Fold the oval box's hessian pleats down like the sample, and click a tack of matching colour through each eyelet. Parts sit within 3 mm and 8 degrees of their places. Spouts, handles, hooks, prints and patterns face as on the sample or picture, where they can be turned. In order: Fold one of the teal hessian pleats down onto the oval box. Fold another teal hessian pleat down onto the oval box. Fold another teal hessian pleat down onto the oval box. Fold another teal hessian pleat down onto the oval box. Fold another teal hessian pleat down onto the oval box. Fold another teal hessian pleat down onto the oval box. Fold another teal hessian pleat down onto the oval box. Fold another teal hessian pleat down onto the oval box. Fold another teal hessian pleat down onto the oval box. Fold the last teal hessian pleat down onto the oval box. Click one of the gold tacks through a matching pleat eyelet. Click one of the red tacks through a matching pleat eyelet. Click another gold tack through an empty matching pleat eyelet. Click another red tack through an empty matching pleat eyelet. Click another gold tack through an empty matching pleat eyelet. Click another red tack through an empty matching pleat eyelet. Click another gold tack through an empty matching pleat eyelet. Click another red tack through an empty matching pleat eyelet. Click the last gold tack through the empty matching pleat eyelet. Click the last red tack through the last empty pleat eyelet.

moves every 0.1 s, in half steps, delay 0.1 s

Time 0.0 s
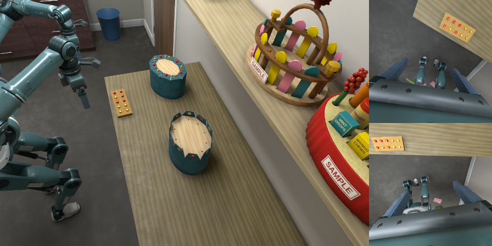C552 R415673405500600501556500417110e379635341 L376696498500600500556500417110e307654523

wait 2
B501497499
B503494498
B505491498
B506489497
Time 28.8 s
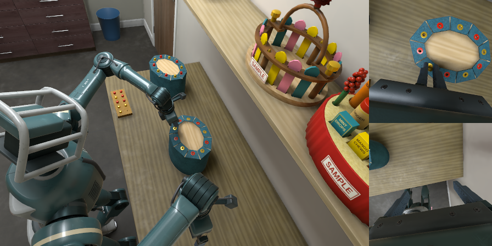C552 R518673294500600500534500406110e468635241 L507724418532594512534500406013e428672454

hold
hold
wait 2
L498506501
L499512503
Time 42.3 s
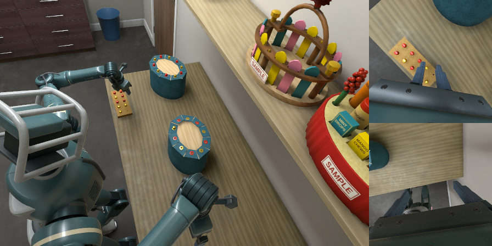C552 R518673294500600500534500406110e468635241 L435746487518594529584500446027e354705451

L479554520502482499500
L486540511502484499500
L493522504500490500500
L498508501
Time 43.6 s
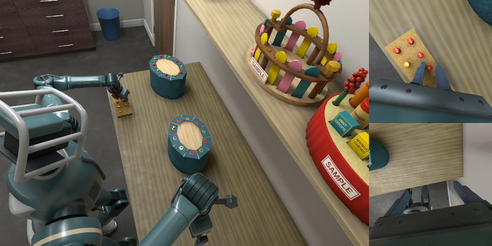C552 R518673294500600500534500406110e468635241 L430766492514594531591500459027e352706450

hold
L500500500500500500474
hold
hold
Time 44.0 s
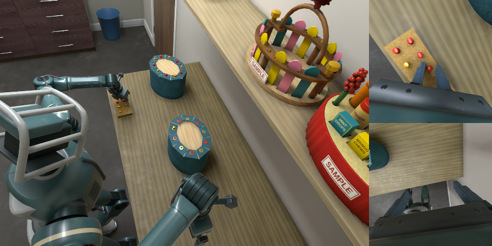C552 R518673294500600500534500406110e468635241 L430766492514594531591500459023e352706450

hold
L500496500
L500478500
L502454499
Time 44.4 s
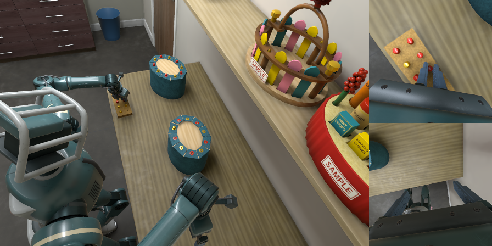C552 R518673294500600500534500406110e468635241 L430766492514594531591500459014e352706450

L514434492500508500500
L526422482500516500500e512496509
L541416470500520500500e524494516
L554414462500520500500e536486525
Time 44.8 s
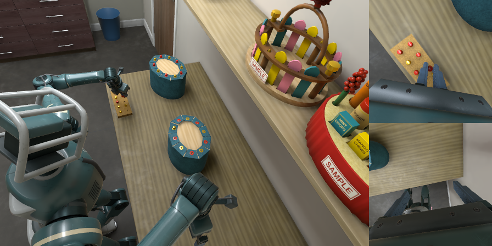C552 R518673294500600500534500406110e468635241 L432753490516594530589500454014e352706450

L564420456500518500500
L572430449500518500500
L576440444500520500500
L581450441500520500500
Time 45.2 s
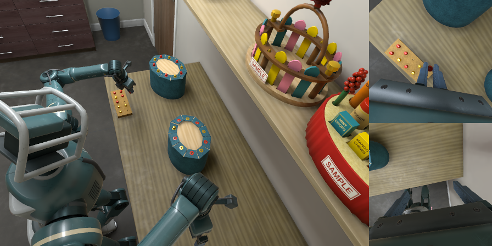C552 R518673294500600500534500406110e468635241 L445736481520594528581500442014e362701457

L585458439498520501500
L588466437497520499500
L589472434499518498500
L589476434500518500500
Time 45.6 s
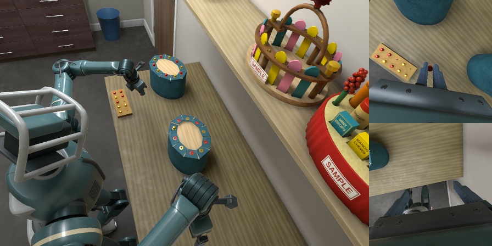C552 R518673294500600500534500406110e468635241 L463726467523594524571500430014e377690462

L589480434500520500500e586450503
L589486434499520498500e588450495
L590488433501520497500e585454490
L590492433499520498500
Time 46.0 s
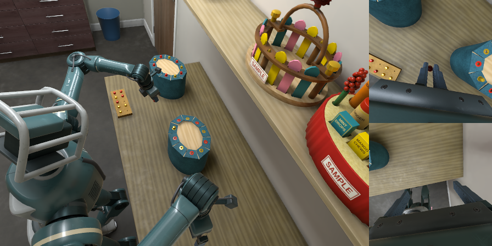C552 R518673294500600500534500406110e468635241 L482722453526594521561501421014e396679463

L590496433500520500500
L589498434500520500500
L579500442499520498500
L564506451499518498500
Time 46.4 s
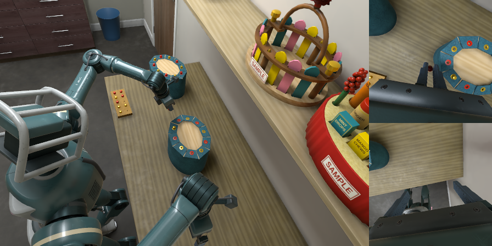C552 R518673294500600500534500406110e468635241 L502721438529594517548501412014e417673459

L545514466499518498500
L527520479501518497500
L514516492501512497500
L503506498500504500500
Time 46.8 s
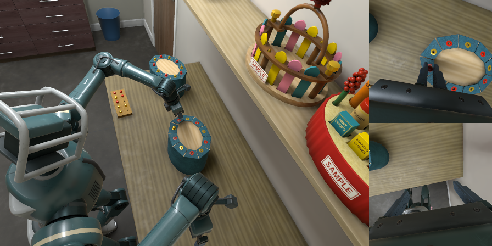C552 R518673294500600500534500406110e468635241 L512723430532594512536500407014e427673455

hold
hold
hold
L497500502
L492502502
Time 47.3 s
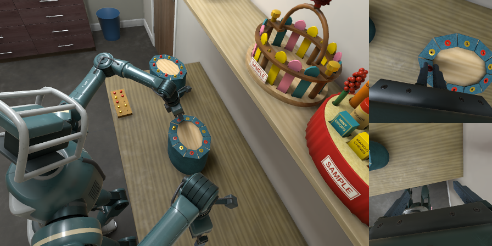C552 R518673294500600500534500406110e468635241 L513724430532594512534500406014e427673455

L492506502
L496510500
L500516500
L500522500
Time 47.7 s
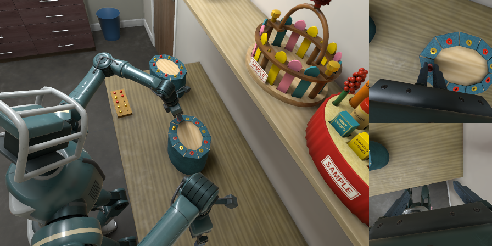C552 R518673294500600500534500406110e468635241 L511725430532594512534500406014e426674456

L500524500
L500522500e500500500
L500512500
hold
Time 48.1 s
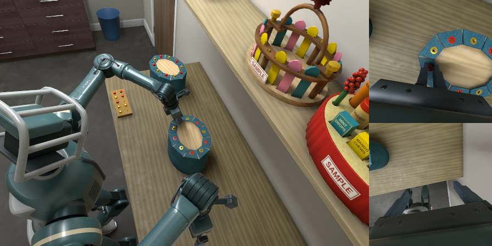C552 R518673294500600500534500406110e468635241 L512730430532594512534500406014e426675456

hold
L500498500
L500494500
hold
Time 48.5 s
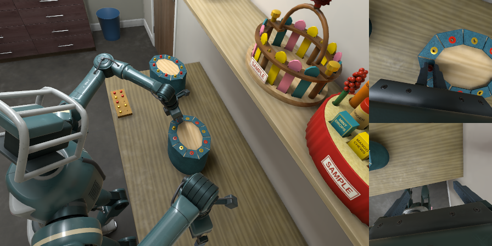C552 R518673294500600500534500406110e468635241 L512730430532594512534500406014e426675456

L500494500500500500524
hold
hold
hold
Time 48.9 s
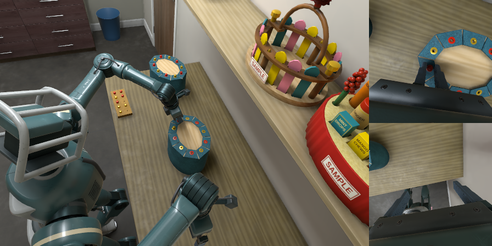C552 R518673294500600500534500406110e468635241 L512729430532594512534500406024e426674456

hold
hold
L500496500
L500476500
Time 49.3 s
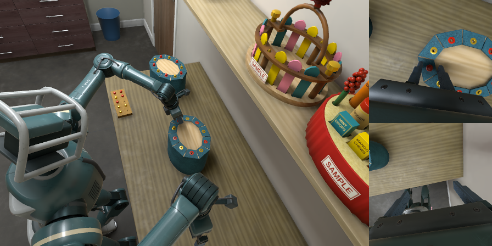C552 R518673294500600500534500406110e468635241 L512729430532594512534500406038e426674456

L500456500500500500483
L498466504
L494486506
L494500506
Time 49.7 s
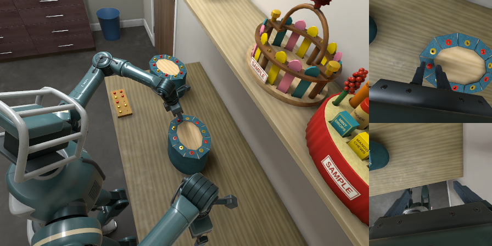C552 R518673294500600500534500406110e468635241 L511723431532594512534500406022e426672455

hold
hold
L500500500500500500480
hold
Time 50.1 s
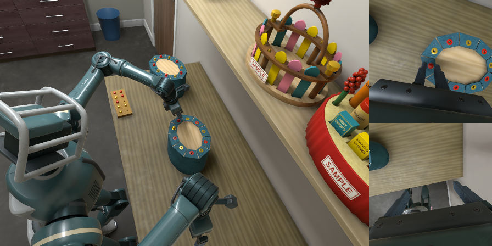C552 R518673294500600500534500406110e468635241 L511723431532594512534500406021e425673456

hold
hold
hold
hold
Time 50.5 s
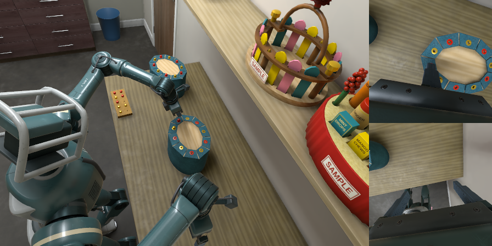C552 R518673294500600500534500406110e468635241 L511723431532594512534500406000e425673456

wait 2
L508516498
L513530494
L510528496
L502514499
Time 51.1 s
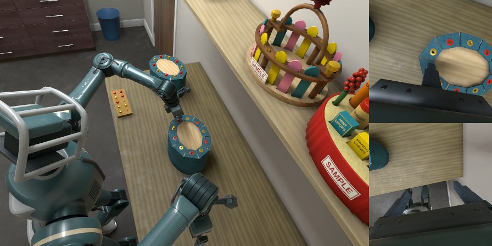C552 R518673294500600500534500406110e468635241 L512727431532594512534500406000e426674455

L500506500
hold
L500506500
L500508500
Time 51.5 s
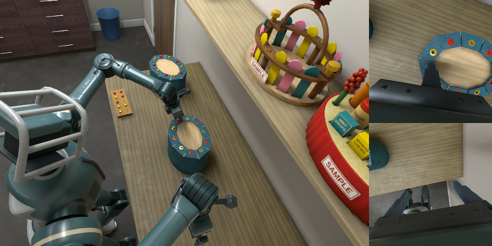C552 R518673294500600500534500406110e468635241 L512728431532594512534500406000e427674456

hold
hold
L503532501
L503552501
L504558502
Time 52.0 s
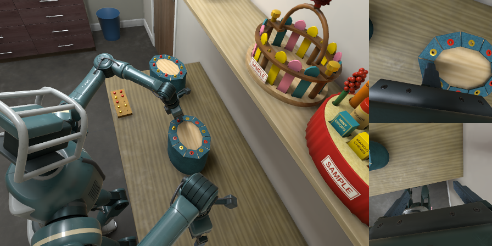C552 R518673293500600501534500406110e468635241 L513728431533594512534500406000e427675456

L503552501
L501524502
L500492500
L500474500
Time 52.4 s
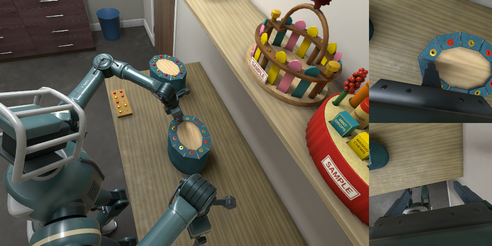C552 R518673293501600501534500406110e468635241 L513728431533594512534500406000e427675456

L499464498e495480496
L497476499
hold
hold
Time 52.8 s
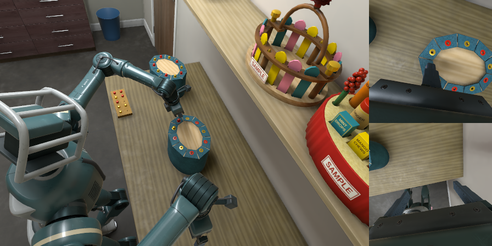C552 R518673294500600500534500406110e468636241 L512723431532594512534500406000e426672455

hold
hold
L497510499
L494516499500500500534
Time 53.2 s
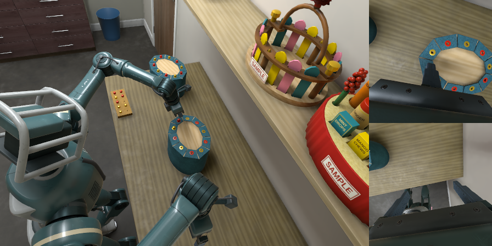C552 R518673294500600500534500406110e468635241 L512723431532594512534500406000e426672455

L494512499
L497504499
hold
hold
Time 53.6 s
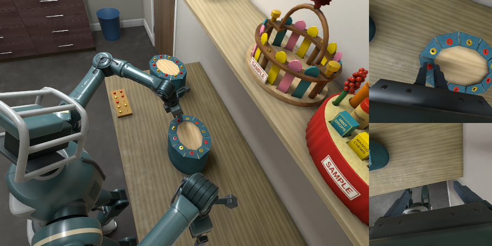C552 R518673294500600500534500406110e468635241 L511725431532594512534500406022e426673455

hold
L500504500
L500516500
L500528500
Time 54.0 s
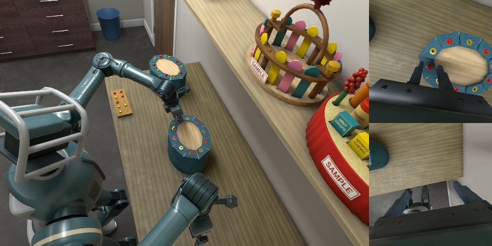C552 R518673294500600500534500406110e468635241 L511726431532594512534500406034e426673455

L500526500
L500518500
hold
hold
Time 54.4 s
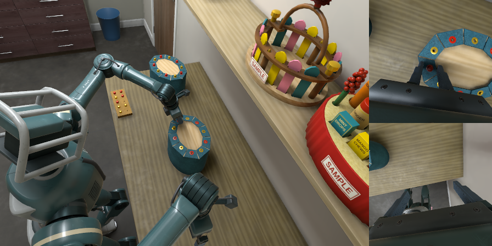C552 R518673294500600500534500406110e468635241 L512730431532594512534500406034e426675456

L500500500500500500466
hold
hold
hold
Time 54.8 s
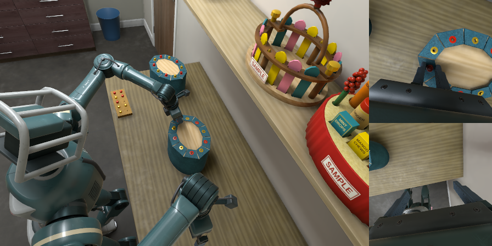C552 R518673294500600500534500406110e468635241 L512731431532594512534500406020e426675456

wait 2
L500498500
L500494500
L500490500
L500488500
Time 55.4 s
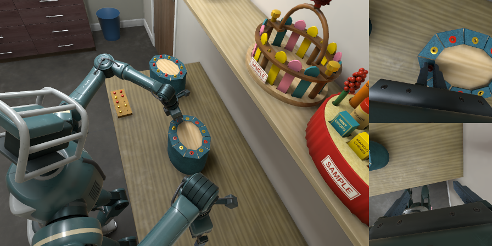C552 R518673294500600500534500406110e468635241 L512730431532594512534500406014e426675456

hold
hold
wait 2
L498504501
L498508501499500498513
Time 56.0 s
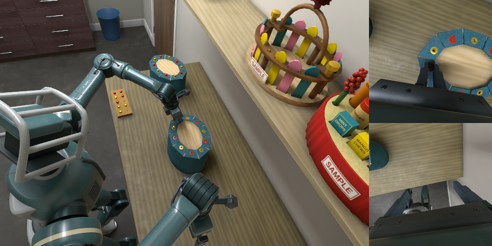C552 R518673294500600500534500406110e468635241 L512729431532594512534500406014e426675456

L500508500
hold
hold
L499496498
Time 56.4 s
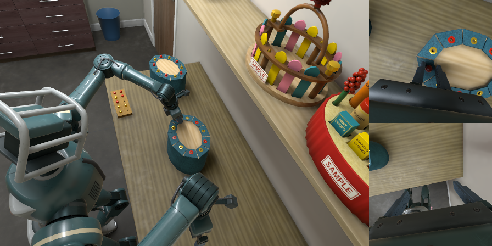C552 R518673294500600500534500406110e468635241 L512731431532594511534500406027e426675456

L498474501500492500500
L491450505500484500500
L459448521501482502500
L426462536501480502500
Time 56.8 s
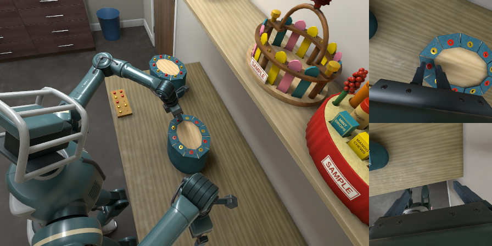C552 R518673294500600500534500406110e468635241 L510724431531594514541500409027e426673456

L405482544500480500500
L400498547500480500500e405516528
L398506548500480500500e401526523
L400508547500482500500e402532516
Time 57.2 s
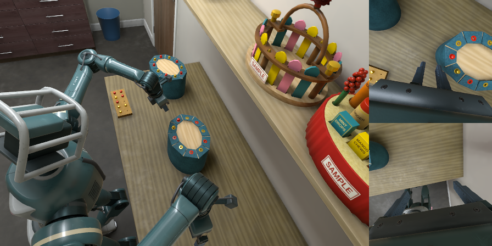C552 R518673294500600500534500406110e468635241 L490720441529594519554500416027e408674461

L400512547499482503500
L400516547499480503500
L399524546501480502500
L402528546501480502500
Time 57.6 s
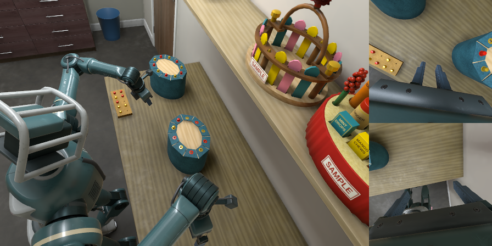C552 R518673294500600500534500406110e468635241 L468723451526594522566500424027e387683464

L403534545501480502500
L407542543500480500500
L412552540500482500500
L418562538499482503500e421562455
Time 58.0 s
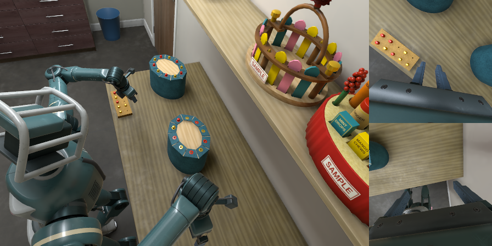C552 R518673294500600501534500406110e468635241 L448732461523594526576499435027e366698459

L425574534499480503500
L434580531500480500500
L448578522501480502500
L464570515501480502500e473516475
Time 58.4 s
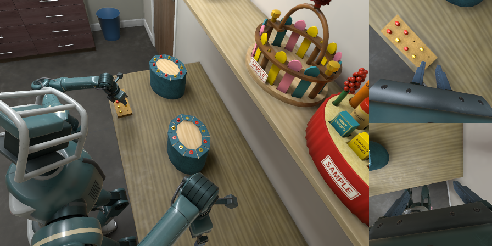C552 R518673294500600500534500406110e468635241 L433748468519594529584500446027e350709448

L477556509500482500500e486508485
L485540507502482499500e493504493
L492522502
L498508501500496500500
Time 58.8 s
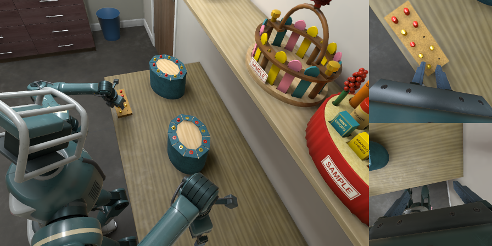C552 R518673294500600500534500406110e468635241 L428759470514594532591500458027e346710444

hold
hold
hold
L500518500
L499536498
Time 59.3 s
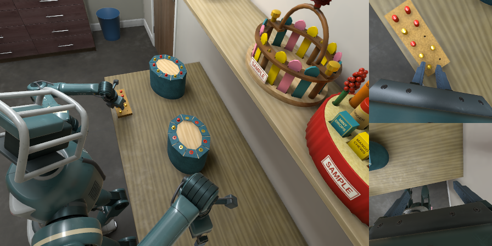C552 R518673294500600500534500406110e468635241 L428759470514594531591500459027e346710444

L499536498
L500524500
L500512500
hold
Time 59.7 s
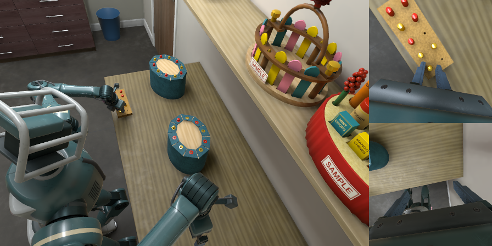C552 R518673294500600500534500406110e468635241 L428766470514594531591500459027e346709445

hold
L499500498500500500474
hold
L500500500
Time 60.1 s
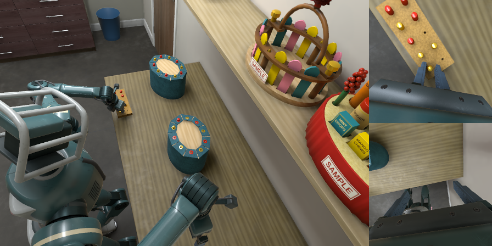C552 R518673294500600500534500406110e468635241 L428766470514594531591500459018e346709445

hold
L500496500
L500476500e501506497
L503454501500502500500e501510497
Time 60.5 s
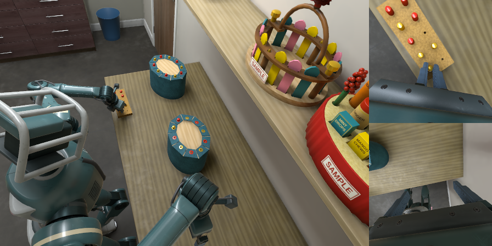C552 R518673294500600500534500406110e468635241 L428765470514594531591500459014e346709445

L514434496500508500500e510500508
L527422490500514500500e521492520
L544414485500518500500e540482534
L558412481500520500500e556474545
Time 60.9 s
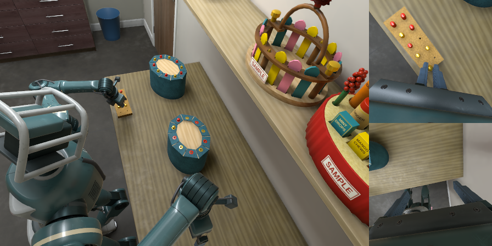C552 R518673294500600500534500406110e468635241 L432750468516594530588500452014e348710446

L570418476500520500500
L579428473500520500500
L586438468500520500500
L592448467500518500500
